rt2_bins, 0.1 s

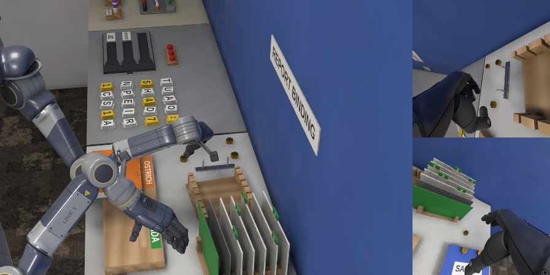R 539 -203 1095, 0 0 -100, 100 0 0, 96, tips 15 -12 123, 21 106 124, 4 106 125, -13 107 122, -28 104 102. L 553 320 969, -34 32 -88, -54 -84 -10, 17, tips 17 -24 106, 17 -69 107, 6 -44 74, -10 -40 66, -21 -40 59. Base. Camera 779 -1235 2135, -10 81 -58, 99 12 0

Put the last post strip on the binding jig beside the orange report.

0 128 128 128 128 128 128 0 128 128 128 128 128 128 128 128 128 128 128 128 128 128 128 137 135 122 121 120 148 208 128 128 128 128 128 128 128 128 128 128 128 128 128 128 128 128 128 128
